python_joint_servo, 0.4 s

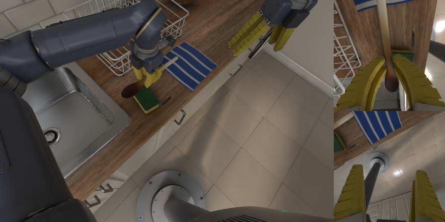R joints 102 36 -86 114 -116 118 -149, 507 -146 1158, 0 0 -100, 14 -99 0, 110. L joints 76 38 -79 113 -140 119 -18, 529 163 987, 1 0 -100, -78 -62 -1, 17. Camera 176 185 1495, 40 -15 -91, -11 -99 11
right.servo_j([1.778, 0.635, -1.507, 1.987, -2.033, 2.056, -2.603])
right.gripper.move(0.110)
left.servo_j([1.327, 0.659, -1.377, 1.977, -2.442, 2.069, -0.309])
left.gripper.move(0.017)

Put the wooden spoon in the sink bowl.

right.servo_j([1.779, 0.634, -1.508, 1.987, -2.033, 2.057, -2.604])
left.servo_j([1.302, 0.907, -1.366, 2.146, -2.395, 2.029, -0.362])
left.gripper.move(0.014)
